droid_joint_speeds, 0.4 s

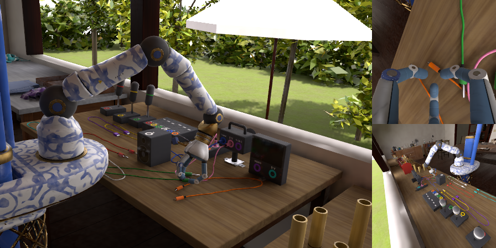R joints 30 55 6 87 -20 69 -14, 393 -234 792, -54 -1 -84, 84 1 -54, 27, tips 0 -22 132, 19 11 132, -19 11 132. Torso joints 513. Base. Camera -429 -1058 1376, 67 68 -31, 72 -69 5

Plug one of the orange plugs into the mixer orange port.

[-0.04, 0.04, -0.01, 0.11, -0.08, -0.16, -0.01, 0.81, 0.000, 0.000, 0.000, 0.000, 0.000, 0.000, 0.000, 0.000, 0.000, 0.000, 0.000, 0.000, 0.000]
